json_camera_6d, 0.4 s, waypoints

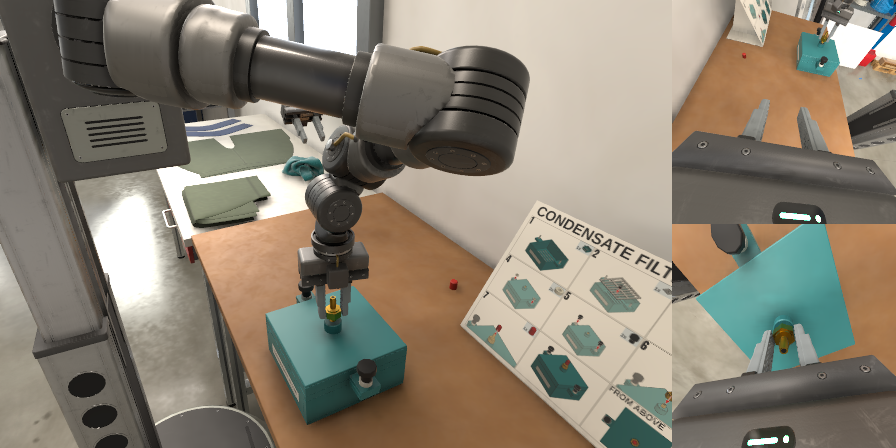R -5 149 755, 0 87 49, 98 -10 18, 29. L -62 -235 1158, 34 84 -43, -92 19 -35, 40. Base. Camera 1454, 0 -88 -48
{"right": {"position": [-0.005, 0.149, 0.755], "rotation": [-0.209, -0.477, 0.854, 0.978, -0.100, 0.183], "gripper": 0.029}, "left": {"position": [-0.062, -0.235, 1.158], "rotation": [0.216, -0.510, -0.833, -0.917, 0.187, -0.352], "gripper": 0.040}, "base": [0.000, 0.000, 0.000]}

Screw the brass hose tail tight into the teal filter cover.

{"right": {"position": [-0.005, 0.152, 0.757], "rotation": [-0.105, -0.485, 0.868, 0.994, -0.050, 0.093], "gripper": 0.000}, "left": {"position": [-0.062, -0.235, 1.158], "rotation": [0.216, -0.510, -0.833, -0.917, 0.187, -0.353], "gripper": 0.040}, "base": [0.000, 0.000, 0.000]}
